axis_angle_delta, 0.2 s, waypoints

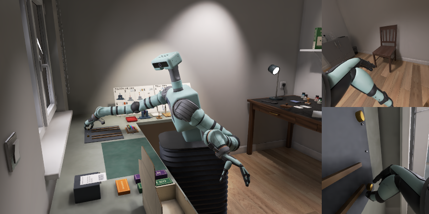R 750 -459 15, 21 -53 -82, 93 37 0, 15, tips 13 20 104, 13 59 105, 6 37 62. L -48 628 116, 23 52 -82, 91 -42 -2, 81, tips 13 10 103, 18 -89 104, 3 -90 105. Base. Camera 316 1463 649, -9 -97 -24, -100 9 -2

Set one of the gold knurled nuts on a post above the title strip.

right position: 0.0 0.0 -0.3; gripper: 1.5; thumb: 0.0 0.0 0.0; middle: 0.0 0.0 0.0
left position: 0.0 0.0 0.0; thumb: 0.0 0.0 0.0; index: 0.0 0.0 0.0; middle: 0.0 0.0 0.0
